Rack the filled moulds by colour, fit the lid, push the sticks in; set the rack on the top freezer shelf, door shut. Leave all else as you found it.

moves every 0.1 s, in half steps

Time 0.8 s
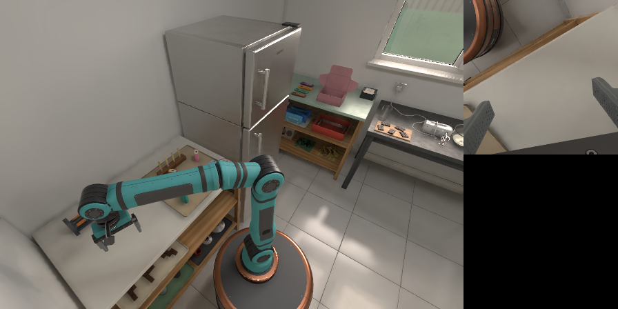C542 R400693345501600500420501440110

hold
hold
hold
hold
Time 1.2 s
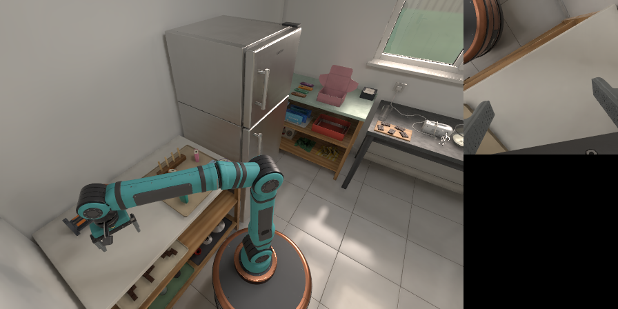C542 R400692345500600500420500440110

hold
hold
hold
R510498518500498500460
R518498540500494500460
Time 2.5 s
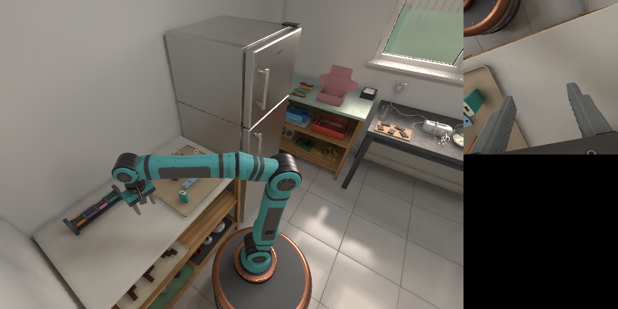C542 R414693381500600499434500425058

R552498634501480502500
R552496634503480501500
R554498633503478501500
R554500633502478499500
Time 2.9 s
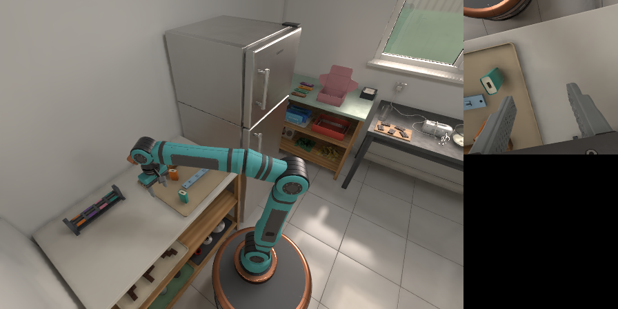C542 R422693404500600499443499418058

R552506632502480499500
R549520627503482501500
R541552609503484501500
R536586587503486501500
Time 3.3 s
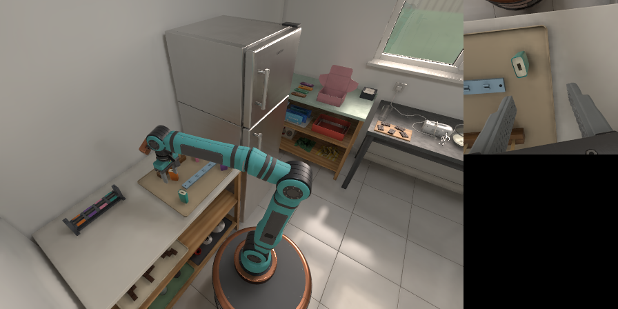C542 R430696425500600499452499412058

R525614561502490499500
R518628542502492499500
R513628529
R510618524
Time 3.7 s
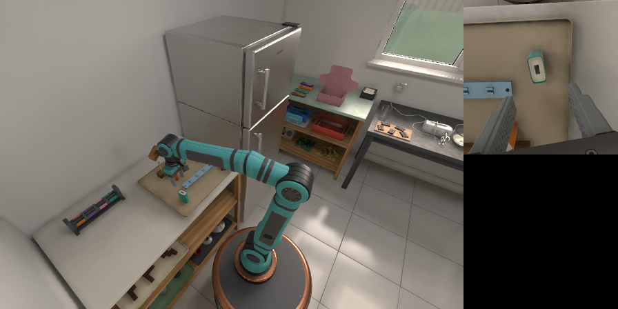C542 R433716433500600500457500410058

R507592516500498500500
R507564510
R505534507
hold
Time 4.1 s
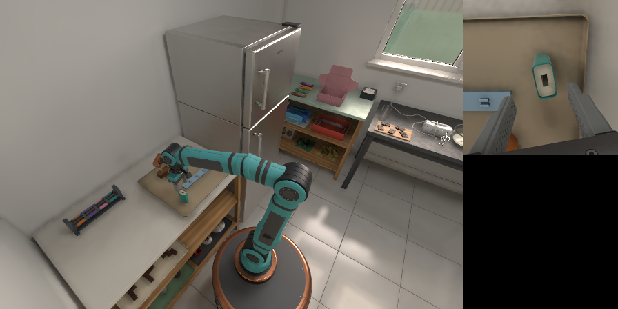C542 R434729436500600499458500409058

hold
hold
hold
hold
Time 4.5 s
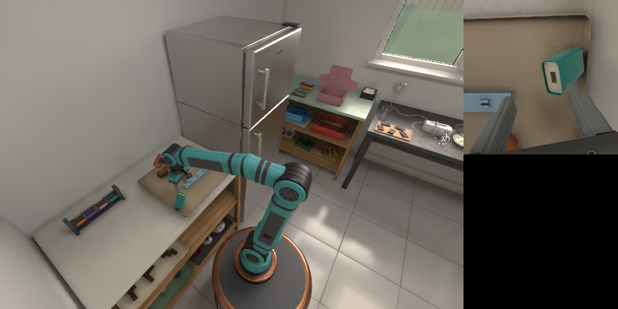C542 R434730436500600500458500409058

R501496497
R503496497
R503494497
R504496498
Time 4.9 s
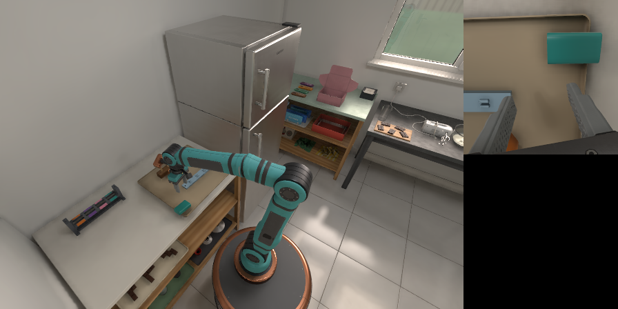C542 R434729436500600500458500409058

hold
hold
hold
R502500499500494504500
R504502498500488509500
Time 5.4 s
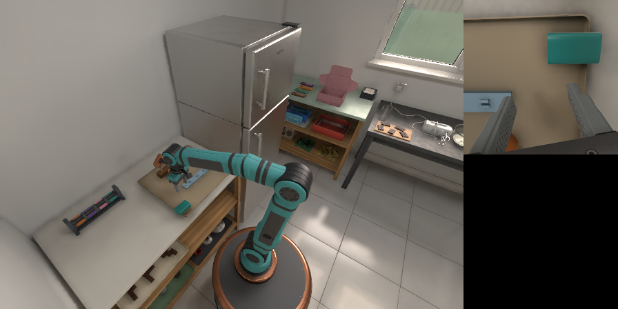C542 R434729436500600500459500409058

R505506498496478517500
R505510498494470522500
R507512497494464527500
R507512497494462527500
